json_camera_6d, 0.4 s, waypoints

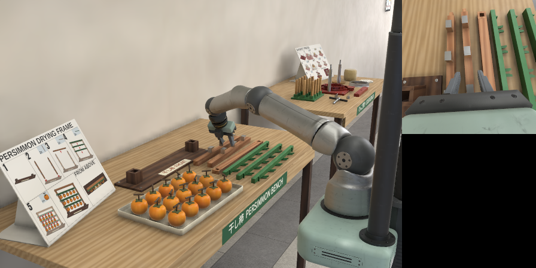R 115 35 2090, 27 66 70, 87 14 -47, 41. Base. Camera 714, 0 -96 -29
{"arm": {"position": [0.115, 0.035, 2.090], "rotation": [0.407, -0.737, 0.540, 0.873, 0.140, -0.466], "gripper": 0.041}, "base": [0.000, 0.000, 0.000]}

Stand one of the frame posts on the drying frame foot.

{"arm": {"position": [0.130, 0.074, 2.132], "rotation": [0.401, -0.737, 0.544, 0.877, 0.136, -0.461], "gripper": 0.041}, "base": [0.000, 0.000, 0.000]}
